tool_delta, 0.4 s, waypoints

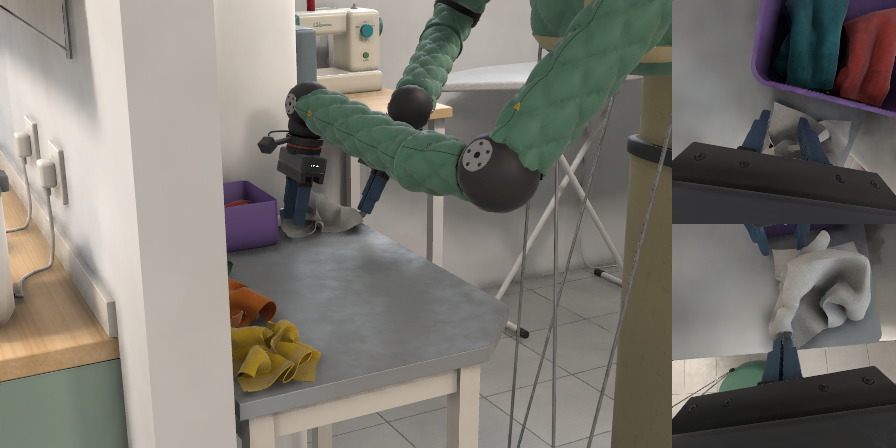R 49 519 1792, -43 87 -26, -53 0 85, 2. L -87 519 1736, -16 98 -8, -44 0 90, 39. Base. Camera 560, 0 30 96, 100 2 0

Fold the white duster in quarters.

R500500500500500500498 L500500509500500500500 B500500500
